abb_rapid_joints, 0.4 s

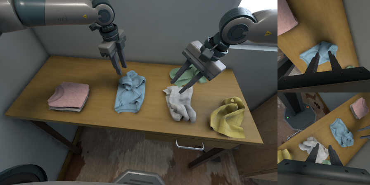R joints 105 44 -104 124 -78 62 -59, 495 -105 997, 0 34 -94, 70 67 24, 40. L joints 98 38 -100 105 -83 75 -42, 601 150 960, 1 -15 -99, 95 -29 6, 40. Torso joints 696. Base. Head 7 53. Camera 130 9 1413, 60 7 -80, 12 -99 0
T_ROB_R: MoveAbsJ [105.0,43.7,-103.8,124.0,-78.4,61.8,-58.8], vmax, fine, tool0;
T_ROB_R: g_MoveTo 40.3;
T_ROB_L: MoveAbsJ [97.7,38.2,-100.0,104.5,-82.8,75.3,-42.1], vmax, fine, tool0;
T_ROB_L: g_MoveTo 39.6;
Set_torso [696.1];
Set_base [0.0,0.0,0.0];
Set_head [7.0,52.7];

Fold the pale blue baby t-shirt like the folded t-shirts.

T_ROB_L: MoveAbsJ [98.7,33.7,-102.5,106.2,-85.1,77.9,-25.7], vmax, fine, tool0;
Set_base [0.1,0.1,0.0];
Set_head [6.9,52.6];
